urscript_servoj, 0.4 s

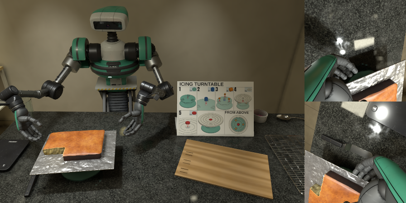R joints 49 28 3 68 54 -97 103, 631 -310 167, 40 88 -27, 13 -34 -93, 60, tips 15 9 124, 21 84 125, 4 84 125, -13 84 122, -27 87 109. L joints 44 21 -23 92 48 -82 145, 621 79 163, 53 -81 -23, -7 -31 95, 59, tips 15 -10 124, 21 -84 125, 4 -84 125, -12 -85 122, -28 -87 109. Torso joints 322. Base. Camera 1527 146 787, -88 6 -48, 7 100 0
servoj([0.8637, 0.4828, 0.0458, 1.1855, 0.9455, -1.6887, 1.7898]) # right
rq_move(96) # right
set_thumb([0.015, 0.009, 0.124]) # right
set_index([0.021, 0.084, 0.125]) # right
set_middle([0.004, 0.084, 0.125]) # right
set_ring([-0.013, 0.084, 0.122]) # right
set_little([-0.027, 0.087, 0.109]) # right
servoj([0.7705, 0.3619, -0.4097, 1.6064, 0.8395, -1.4317, 2.5294]) # left
rq_move(97) # left
set_thumb([0.015, -0.010, 0.124]) # left
set_index([0.021, -0.084, 0.125]) # left
set_middle([0.004, -0.084, 0.125]) # left
set_ring([-0.012, -0.085, 0.122]) # left
set_little([-0.028, -0.087, 0.109]) # left
set_torso([0.322])
set_base([0.000, 0.000, 0.0000])

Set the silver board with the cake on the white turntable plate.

servoj([0.7690, 0.5380, 0.0760, 1.4930, 1.0499, -1.8139, 1.9849]) # right
rq_move(97) # right
servoj([0.7486, 0.4222, -0.3723, 1.8611, 0.8853, -1.5874, 2.6756]) # left
